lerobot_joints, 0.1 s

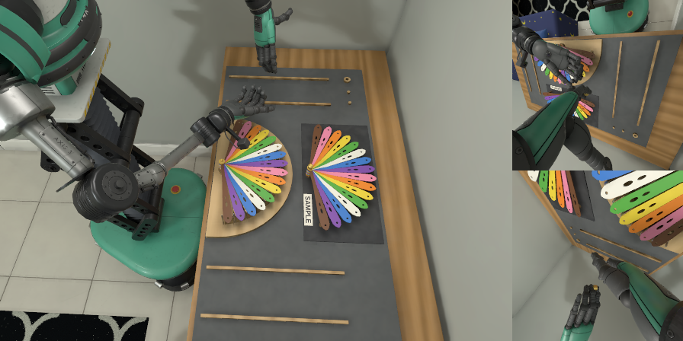R joints 43 33 -89 90 -97 -17 -30, 474 78 1012, 50 72 48, 26 41 -88, 0, tips 65 96 80, 23 80 105, 4 84 111, -14 79 106, -32 69 91. L joints 41 38 -41 101 47 -86 -96, 536 205 1054, 70 33 -64, 33 64 69, 96, tips 15 36 106, 23 -130 107, 3 -130 108, -13 -131 104, -31 -125 83. Torso joints 418. Base. Camera 490 -676 1768, -2 52 -85, 100 3 -1
{"right_j1.pos": 43.5, "right_j2.pos": 32.9, "right_j3.pos": -88.6, "right_j4.pos": 89.8, "right_j5.pos": -97.5, "right_j6.pos": -17.0, "right_j7.pos": -30.4, "right_grip.pos": 0, "right_thumb_x.pos": 64.6, "right_thumb_y.pos": 95.6, "right_thumb_z.pos": 79.7, "right_index_x.pos": 23.1, "right_index_y.pos": 80.3, "right_index_z.pos": 104.8, "right_middle_x.pos": 4.3, "right_middle_y.pos": 83.9, "right_middle_z.pos": 111.5, "right_ring_x.pos": -13.6, "right_ring_y.pos": 78.8, "right_ring_z.pos": 106.2, "right_little_x.pos": -31.5, "right_little_y.pos": 68.8, "right_little_z.pos": 91.2, "left_j1.pos": 41.4, "left_j2.pos": 38.3, "left_j3.pos": -41.3, "left_j4.pos": 100.8, "left_j5.pos": 47.0, "left_j6.pos": -86.2, "left_j7.pos": -95.5, "left_grip.pos": 100, "left_thumb_x.pos": 15.1, "left_thumb_y.pos": 36.2, "left_thumb_z.pos": 106.1, "left_index_x.pos": 23.1, "left_index_y.pos": -129.8, "left_index_z.pos": 107.2, "left_middle_x.pos": 2.7, "left_middle_y.pos": -130.3, "left_middle_z.pos": 108.0, "left_ring_x.pos": -12.8, "left_ring_y.pos": -130.5, "left_ring_z.pos": 104.4, "left_little_x.pos": -30.8, "left_little_y.pos": -125.2, "left_little_z.pos": 82.9, "t1.pos": 418.0, "forward.pos": 0.0, "left.pos": 0.0, "turn_left.pos": 0.0}

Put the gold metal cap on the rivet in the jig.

{"right_j1.pos": 43.5, "right_j2.pos": 32.9, "right_j3.pos": -88.6, "right_j4.pos": 89.8, "right_j5.pos": -97.5, "right_j6.pos": -17.0, "right_j7.pos": -30.5, "right_grip.pos": 0, "right_thumb_x.pos": 64.7, "right_thumb_y.pos": 95.6, "right_thumb_z.pos": 79.9, "right_index_x.pos": 23.1, "right_index_y.pos": 80.2, "right_index_z.pos": 104.7, "right_middle_x.pos": 4.3, "right_middle_y.pos": 83.8, "right_middle_z.pos": 111.4, "right_ring_x.pos": -13.4, "right_ring_y.pos": 79.1, "right_ring_z.pos": 106.2, "right_little_x.pos": -31.8, "right_little_y.pos": 68.9, "right_little_z.pos": 91.3, "left_j1.pos": 39.8, "left_j2.pos": 40.3, "left_j3.pos": -41.3, "left_j4.pos": 94.3, "left_j5.pos": 48.9, "left_j6.pos": -78.8, "left_j7.pos": -105.7, "left_grip.pos": 100, "left_thumb_x.pos": 15.5, "left_thumb_y.pos": 36.6, "left_thumb_z.pos": 105.8, "left_index_x.pos": 0.1, "left_index_y.pos": -127.2, "left_index_z.pos": 104.1, "left_middle_x.pos": 24.7, "left_middle_y.pos": -126.9, "left_middle_z.pos": 107.6, "left_ring_x.pos": -12.1, "left_ring_y.pos": -130.4, "left_ring_z.pos": 104.2, "left_little_x.pos": -30.2, "left_little_y.pos": -124.8, "left_little_z.pos": 83.2, "t1.pos": 418.0, "forward.pos": 0.1, "left.pos": 0.0, "turn_left.pos": 0.0}
